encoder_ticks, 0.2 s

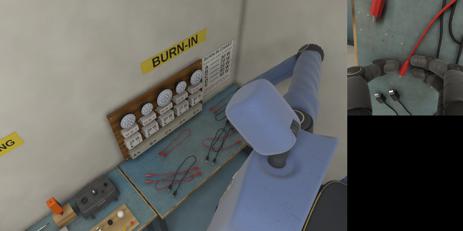R joints 74 82 -122 100 -46 -17 104, 432 -720 2, -3 -12 -99, 100 3 -3, 23, tips 0 -24 158, 15 19 158, -15 23 160. Torso joints 920. Base. Camera 8 395 1424, 47 -50 -73, -78 -61 -8
2889,2977,660,3187,1520,1860,3229,23,0,-24,158,15,19,158,-15,23,160,920,0,0,2048

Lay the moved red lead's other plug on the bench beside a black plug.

2888,2974,659,3184,1520,1861,3232,28,0,-25,159,15,27,161,-15,23,160,920,0,0,2048
